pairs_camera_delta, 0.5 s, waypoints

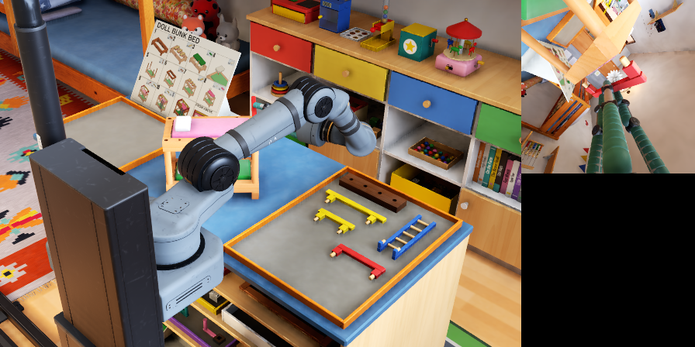R -2 -174 1809, -86 -29 42, -51 47 -72, 22. Base. Camera 1106, 1 -83 -55

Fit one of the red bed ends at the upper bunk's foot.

position x=+2 y=+7 z=+5 grip=-10
